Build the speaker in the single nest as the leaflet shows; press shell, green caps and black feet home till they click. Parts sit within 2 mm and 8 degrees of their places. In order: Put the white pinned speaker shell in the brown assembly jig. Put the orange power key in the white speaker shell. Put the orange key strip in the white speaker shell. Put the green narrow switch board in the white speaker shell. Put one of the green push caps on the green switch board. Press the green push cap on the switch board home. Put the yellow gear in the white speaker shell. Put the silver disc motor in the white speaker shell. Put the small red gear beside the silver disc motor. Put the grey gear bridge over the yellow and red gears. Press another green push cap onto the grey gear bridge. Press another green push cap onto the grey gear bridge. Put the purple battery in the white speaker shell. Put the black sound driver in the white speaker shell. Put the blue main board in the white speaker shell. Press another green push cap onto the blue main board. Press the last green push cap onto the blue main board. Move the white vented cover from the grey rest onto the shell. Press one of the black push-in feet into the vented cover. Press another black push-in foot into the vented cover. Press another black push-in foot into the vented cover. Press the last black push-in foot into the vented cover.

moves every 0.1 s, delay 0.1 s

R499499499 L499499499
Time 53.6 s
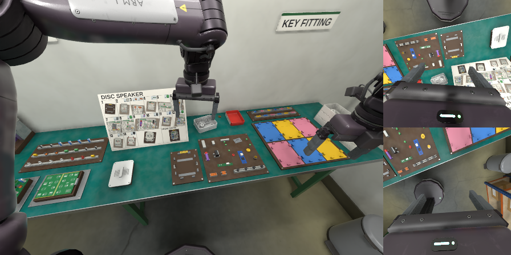C546 R598588310500600500599500489110e612504236 L503582345500600500401500511110e444504297

B501498501
B505492503
L499500499 B510483507
B515475511
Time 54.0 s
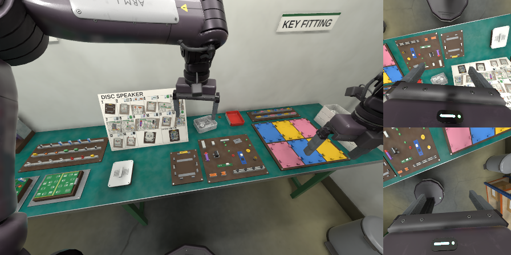C546 R598587310500600500599500489110e612504236 L503582345500600500401500511110e445504298

B519468514
B523461516
B527456519
B530451521
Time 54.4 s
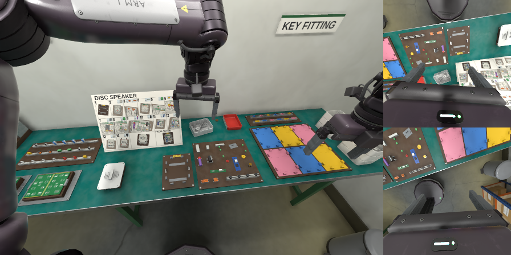C546 R598588310500600500599500489110e609504235 L503582345500600500401500511110e443504297

B532448523
B533445524
B534444524
B534444524
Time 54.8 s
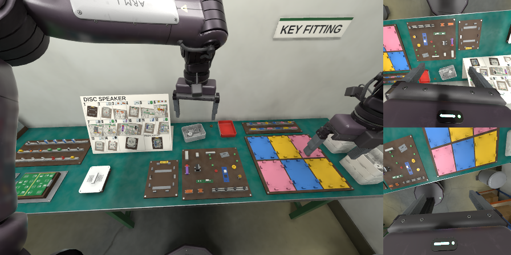C546 R598588310500600500599500489110e608504234 L503582345500600500401500511110e441504297

B533445524
B532447523
B530450522
B528455519
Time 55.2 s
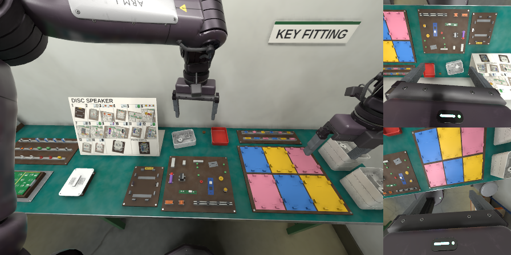C546 R598588310500600500599500489110e608504234 L503582345500600500401500511110e441504296

B524460517
B520466515
B516473512
B512481508
